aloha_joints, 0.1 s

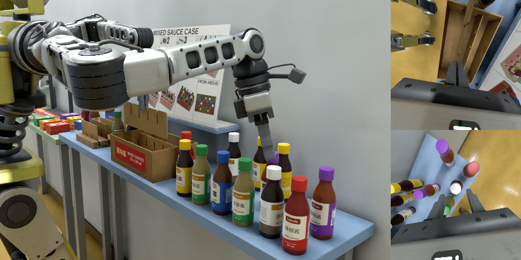R joints 130 104 -120 101 -108 89 -136, 336 -578 187, 18 -19 -97, -71 -70 0, 50. L joints 102 6 -97 98 -79 83 0, 361 -49 203, 1 1 -100, 100 0 1, 2. Torso joints 430. Base. Camera -213 -1031 390, 61 76 -23, 78 -62 0
[1.786, 0.113, -1.696, 1.716, -1.378, 1.449, 0.005, 0.02, 2.265, 1.812, -2.101, 1.767, -1.881, 1.560, -2.377, 0.45, 0.430, 0.000, 0.000, 0.000]

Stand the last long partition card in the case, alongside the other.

[1.761, 0.109, -1.715, 1.717, -1.405, 1.422, 0.009, 0.05, 2.266, 1.813, -2.101, 1.767, -1.880, 1.560, -2.378, 0.45, 0.430, 0.000, 0.000, 0.000]
